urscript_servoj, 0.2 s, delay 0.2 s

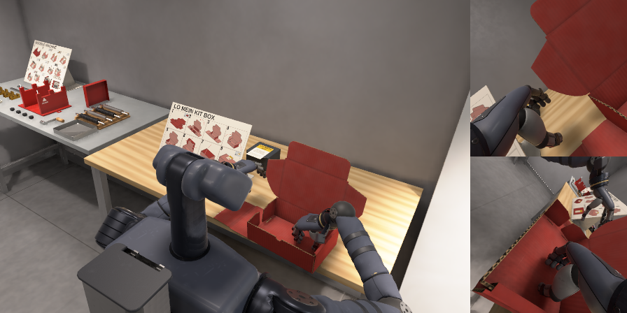R joints 57 31 -53 92 77 -71 -42, 565 -71 818, 18 -1 -98, 9 100 1, 39, tips 14 19 125, 20 72 125, 3 74 125, -12 75 121, -27 77 110. L joints 39 33 -24 100 36 -54 12, 676 195 904, 47 -17 -86, -82 28 -50, 66, tips 15 -7 125, 21 -87 125, 4 -87 125, -13 -88 122, -27 -89 109. Torso joints 581. Base. Camera -378 -363 1696, 74 46 -50, 54 -84 2
servoj([0.9908, 0.5434, -0.9308, 1.5978, 1.3477, -1.2456, -0.7289]) # right
rq_move(152) # right
set_thumb([0.014, 0.019, 0.125]) # right
set_index([0.020, 0.072, 0.125]) # right
set_middle([0.003, 0.074, 0.125]) # right
set_ring([-0.012, 0.075, 0.121]) # right
set_little([-0.027, 0.077, 0.110]) # right
servoj([0.6800, 0.5715, -0.4239, 1.7441, 0.6261, -0.9496, 0.2063]) # left
rq_move(81) # left
set_thumb([0.015, -0.007, 0.125]) # left
set_index([0.021, -0.087, 0.125]) # left
set_middle([0.004, -0.087, 0.125]) # left
set_ring([-0.013, -0.088, 0.122]) # left
set_little([-0.027, -0.089, 0.109]) # left
set_torso([0.581])
set_base([0.000, 0.000, 0.0000])

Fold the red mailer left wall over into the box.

servoj([0.9814, 0.5405, -0.9384, 1.5832, 1.3434, -1.2415, -0.7396]) # right
rq_move(146) # right
set_thumb([0.015, 0.019, 0.124]) # right
set_index([0.022, 0.077, 0.126]) # right
servoj([0.7000, 0.4821, -0.4256, 1.6106, 0.4228, -0.9233, 0.2933]) # left
rq_move(80) # left
set_index([0.021, -0.088, 0.125]) # left
set_ring([-0.012, -0.088, 0.121]) # left
set_little([-0.028, -0.090, 0.109]) # left
set_base([0.000, 0.000, -0.0004])
